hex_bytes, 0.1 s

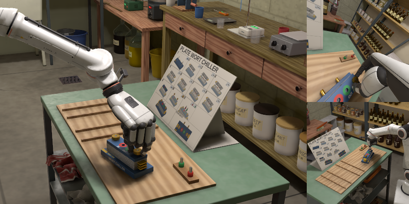R -31 709 1256, -1 100 0, 85 1 -53, 10, tips 19 44 177, 23 87 178, 9 63 99, -14 58 89, -31 58 80. Base. Camera 806, 1 40 92, 100 -3 0

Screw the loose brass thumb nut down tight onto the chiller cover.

800800800800800800FEF7CC72C8367DA8CB832800800800800800800800800800800800800
